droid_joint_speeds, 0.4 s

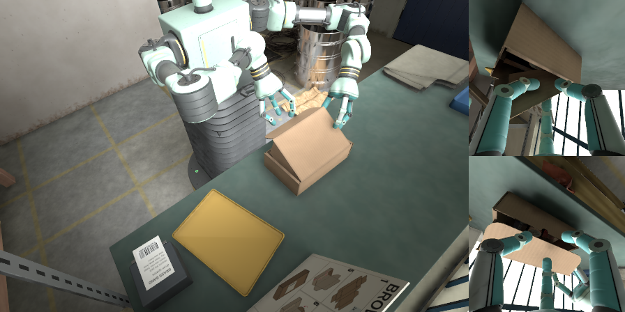R joints 101 12 -91 133 -147 113 172, 401 20 919, 48 12 -87, -6 99 10, 55, tips 0 -35 147, 31 18 146, -30 18 146. L joints 76 57 -77 114 -106 55 113, 529 144 890, 35 -64 -68, 39 77 -51, 31, tips 0 23 147, 20 -11 146, -21 -12 147. Torso joints 259. Base. Camera 838 -431 1503, -54 31 -78, 59 80 -10

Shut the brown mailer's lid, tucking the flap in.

[-0.04, -0.12, 0.02, -0.08, -0.08, 0.13, -0.03, 0.61, 0.000, 0.000, 0.000, 0.000, 0.000, 0.000, 0.000, 0.000, 0.000, 0.00, -0.01, 0.00, 0.00, -0.01, 0.00, 0.01, 0.89, 0.000, 0.000, 0.000, 0.000, 0.000, 0.000, 0.000, 0.000, 0.000, 0.001, 0.000, 0.000, 0.000]
